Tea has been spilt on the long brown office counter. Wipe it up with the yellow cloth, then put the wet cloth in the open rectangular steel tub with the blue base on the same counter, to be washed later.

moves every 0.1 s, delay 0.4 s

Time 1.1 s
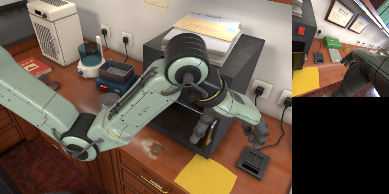C540 R548604334500600500599500511115t519487648i527625649m505626650r484626645e464611339

hold
R501504501500499500500m500499500r500499500
R502510503500497500500r500499500
R503521506500493500500t500501500r500497500
R505533510500490500500t500507502i500496501m500498500r500495500
R507542512500487500500t500501500i500498500r500499500
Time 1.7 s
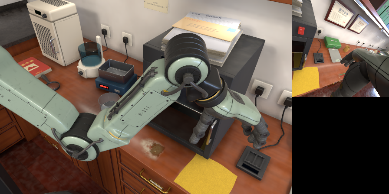C540 R549605334500600500599500512115t519487648i527625649m505626650r484626645e464611339

R508548513500486500500t500502501i500496501m500495500r500498500
R508549514500486499500t500503500i500496500m500495500r500496500
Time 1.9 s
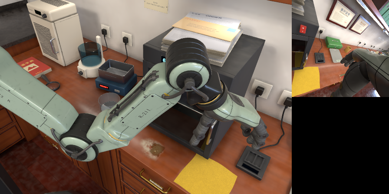C540 R549608335500600500599500515115t519487648i527625649m505625650r484625645e463612339

R508549515501486499500m500499500
R507550514501486499500t500511502i500495501m500498500r500496500
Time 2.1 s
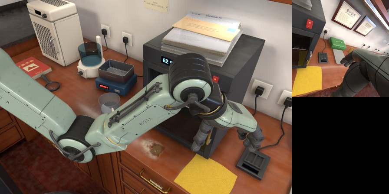C540 R550616338499600500597501524113t519491649i527622650m505624650r484622645e461615340

R508550514500486499500t500501500i500499500m500498500r500499500
R508550514500487499500t500502500i500497500m500495500r500496500
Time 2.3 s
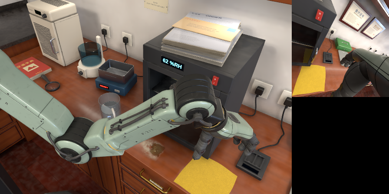C540 R552627341499600500594501535111t519491648i527621650m505621650r484621645e458617341

R508549514500488499500t500500499m500495500
R508549514500488499500t500502499i500497499m500495500r500495500
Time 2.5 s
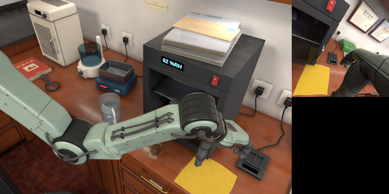C540 R554638344499600500589501545105t520494649i527618650m505620650r484618645e455620342

R508549515500488499500t500503500i500497500m500495500
R508547514500489499500t500504500i500496500m500495500r500497500
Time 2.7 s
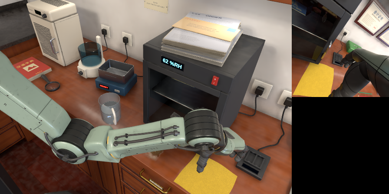C540 R556649347499600500584501554100t520498650i527616651m505618650r484617645e454621343

R508543513500490499500t500509501i500495501m500497500r500497500
R506533510500493499500t500517501i500491501m500496500
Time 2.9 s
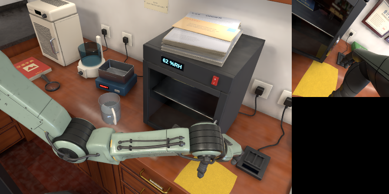C540 R557661350499600500578501562097t520498649i527614650m505615650r484614645e454621344

R504521506500495499500t500500499i500499500m500499500
R502511503t500502500i500499500m500498500
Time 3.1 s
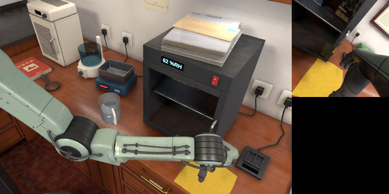C540 R560674354499600500571501570091t520501649i527611650m505611650r484611645e458618345

Rt500492499i500504499m500501500
hold
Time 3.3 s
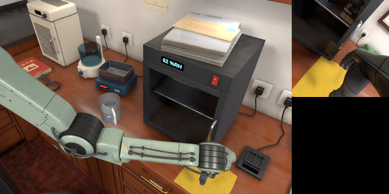C540 R561681356499600500567501574084t520506649i527608651m505609650r484610645e459617345

hold
R500501500
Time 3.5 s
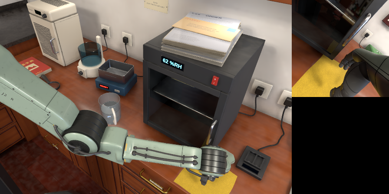C540 R561685357499600500565501576079t520509649i527606651m505608650r484609645e462614345

R500507500
R500513500
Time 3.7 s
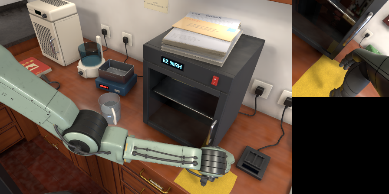C540 R561685358500600500565500576082t520507649i527608650m505608650r484609645e462614345

R500519500
R500522500501500499500
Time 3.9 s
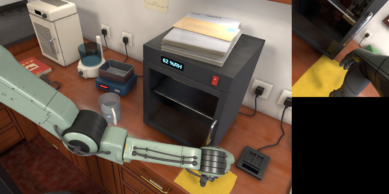C540 R561685358500600500565500576086t520504649i527609650m505609650r484609645e462614345

R500518500
R500511499
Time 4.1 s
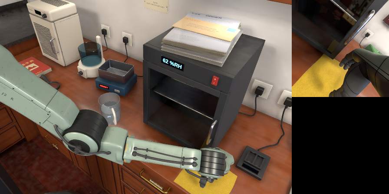C540 R561687358500600500565500576086t520504649i527609650m505609650r484609645e462614345

R500505500
hold
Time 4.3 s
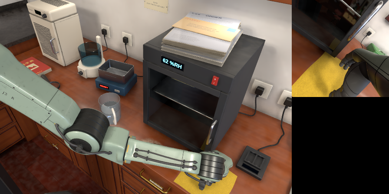C540 R561692358500600500565500576086t520504649i527609650m505609650r484609645e464613345

Rt499500500
hold
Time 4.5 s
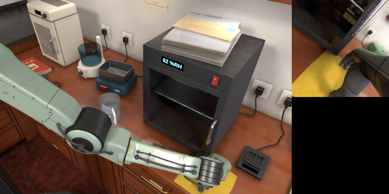C540 R562695358500600501565499576086t520503649i527609650m505608649r484609645e465611344

hold
R499504500m499501501
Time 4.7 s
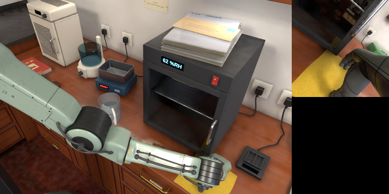C540 R562695358501600501565499576086t520503649i527609650m505608649r484609645e466610344

R499503500t499503500i500498500m499498501r500498500
Rt499506500i500495500m500495500r500495500
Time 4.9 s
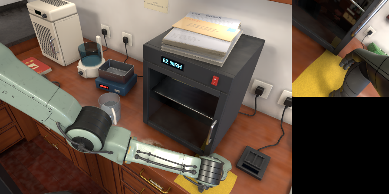C540 R562695358501600501565499576087t520503648i527609650m506608649r484609645e466610344

Ri500495500r500495500
Rt500506500i500495500m500495500r500495500
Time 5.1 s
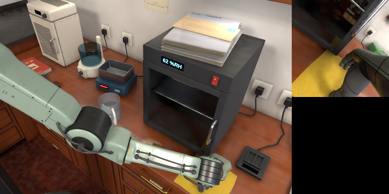C540 R562695358501600501565499576087t520503648i527609650m506608649r484609645e465610344

Rt500506500i500495500m500495500r500495500
Rt500506500i500495500m500495500r500495500
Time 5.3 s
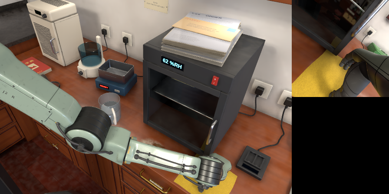C540 R562695358501600501565499576085t520504648i527608650m505608650r484608645e465611344

Rt500506500i500495500m500495500r500495500
Rt500506500i500495500m500495500r500495500
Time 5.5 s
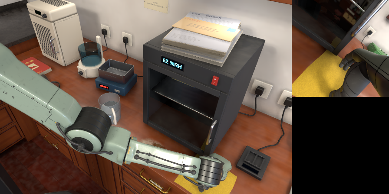C540 R562695358501600501565499576080t520506648i527604650m505605649r484604645e465611344

Rt500507500i500495500m500495500r500495500
Ri500495500m500496500r500495500
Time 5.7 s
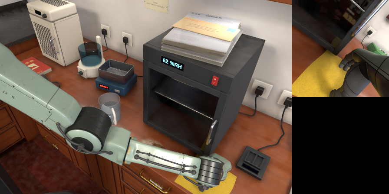C540 R562695357501600501565499576075t519508648i527601650m505602649r484601645e465611344

Rt500506500i500495500m500496500r500495500
Rt500506500i500495500m500496500r500495500
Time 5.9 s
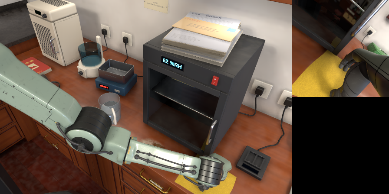C540 R562695357501600501565499576071t519510648i527599650m505600649r484598645e465611344

Ri500495500m500496500r500495500
Rt500506500i500495500m500496500r500495500
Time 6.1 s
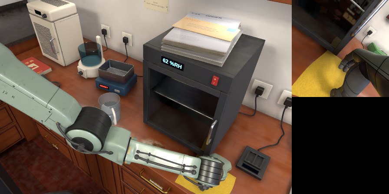C540 R562695357501600501565499576066t519512648i527597650m505597649r484595645e465611344

Ri500495500m500496500r500495500
Rt500506500i500495500m500496500r500495500
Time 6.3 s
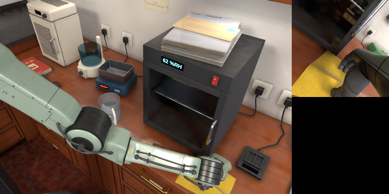C540 R562695358501600501565499576062t519513648i527594650m505594649r484592645e465611344

Ri500495500m500496500r500495500
Rt500506500i500495500m500496500r500495500
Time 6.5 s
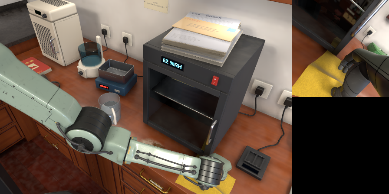C540 R562695358501600501565499576057t519515648i527591650m505591649r484588645e465611344

Ri500495500m500496500r500495500
Rt501506500i500495500m500496500r500495500
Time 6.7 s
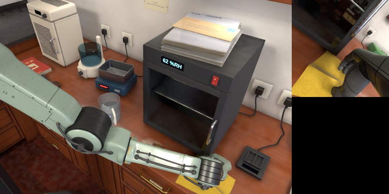C540 R562695358501600501565499576054t519517648i527590650m505589649r484585645e465611344

Rt501506500i501495500m500496500r500495500
Rt500506500i501494500m500496500r500495500
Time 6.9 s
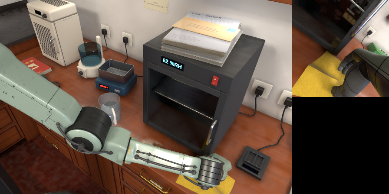C540 R562695358501600501565499576050t519518648i527587650m505587649r484582645e465611344

Rt500506500i500494500m500496501r500495500
Rt500506500i500494500m500496501r500495500
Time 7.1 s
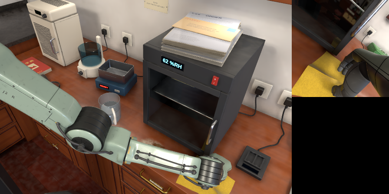C540 R562695358501600501565499576045t519520648i527585650m505584649r484579645e465611344

Rt500506500i500494500m500495500r500495500
Rt500507500i500494500m500494500r500495500
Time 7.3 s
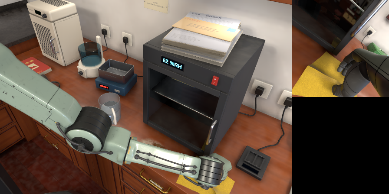C540 R562695357501600501565499576041t519522649i527582650m505581649r484575645e465611344

Rt500507500i500494500m500495500r500495500
Rt500508500i500493500m500495500r500495500
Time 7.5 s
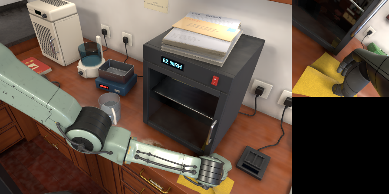C540 R562695358501600501565499576036t519524649i527579650m505579650r484572645e465611344

Rt500508499i500492499m500494499r500495500
Rt500509499i500492499m500494499r500495500
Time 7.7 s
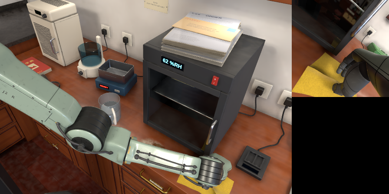C540 R562695357501600501565499576030t519526649i527575650m505576650r484569646e465611344

Rt500508499i500493499m500495500r500495500
Rt500508500i500494500m500496501
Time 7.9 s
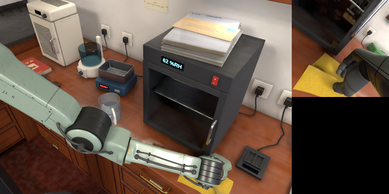C540 R562695358501600501565499576024t519529649i527573651m505572650r484566646e465611344

R500504501t500508500i500495500m500495500
Rt500509499i500495499m500494499
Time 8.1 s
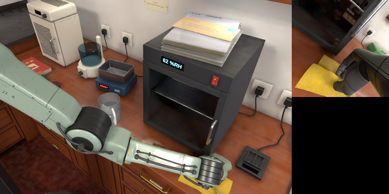C540 R562695357501600501565499576017t519532649i527568650m505569650r484563646e465611344

Rt500511499m500494500
Rt500512499m500496500
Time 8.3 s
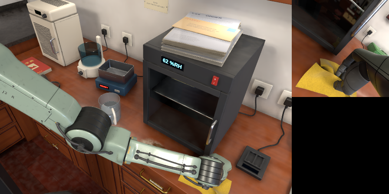C540 R561695357501600500565499576012t519534649i527564650m505566650r484560646e465611344

Rt500511499
Rt500508498i500499500
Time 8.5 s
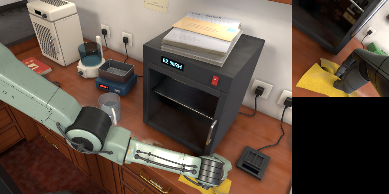C540 R562695357500600500565500576008t519535650i527561650m505563650r484559646e465610344

Rt501514496i499495498m500496498
Rt502521493i499490496m500494497
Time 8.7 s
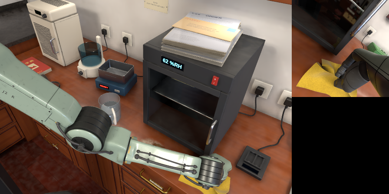C540 R562695357500600500565500576002t519538650i528559650m505560650r484558646e466610344

Rt502527491i499488495m501493496
hold
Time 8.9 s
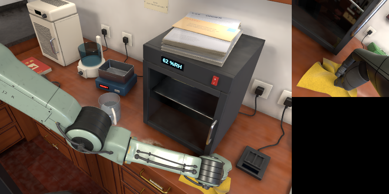C540 R562695357500600500565500576001t519540651i528561650m505560651r484558646e466610344

hold
hold
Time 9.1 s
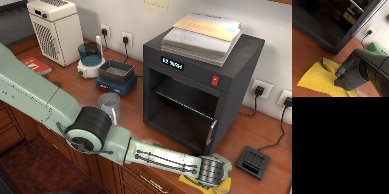C540 R562695357500600500565500576000t519540650i527560650m505559650r484558646e466610344

hold
R496499500
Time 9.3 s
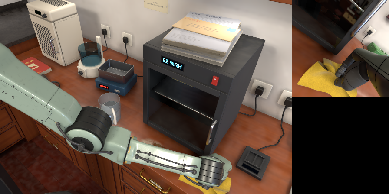C540 R562695357501600500565499576000t519541650i528560650m505559650r484558646e466610344

R493493497
R490484493500500500500
